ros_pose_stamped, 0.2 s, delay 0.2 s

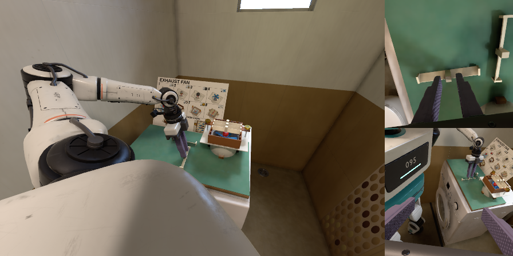R 335 -119 442, -26 77 -58, 92 38 8, 128. L 296 514 68, 16 -13 -98, 64 77 0, 28. Base. Head 63 36. Camera 110 78 537, 37 72 -58, 89 -46 0
right_pose: {position: {x: 0.3346, y: -0.1186, z: 0.4420}, orientation: {x: -0.481, y: -0.749, z: -0.285, w: 0.356}}
right_gripper: {position: 0.1280}
left_pose: {position: {x: 0.2960, y: 0.5143, z: 0.0676}, orientation: {x: 0.337, y: 0.936, z: -0.036, w: 0.097}}
left_gripper: {position: 0.0278}
base: {forward: 0.0000, left: 0.0000, turn_left: 0.000}
head: {pan: 1.095, tilt: 0.624}

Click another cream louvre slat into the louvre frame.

right_pose: {position: {x: 0.3346, y: -0.1185, z: 0.4420}, orientation: {x: -0.481, y: -0.749, z: -0.285, w: 0.357}}
left_pose: {position: {x: 0.2956, y: 0.5138, z: 0.0499}, orientation: {x: 0.337, y: 0.936, z: -0.036, w: 0.098}}
base: {forward: 0.0001, left: 0.0000, turn_left: 0.000}
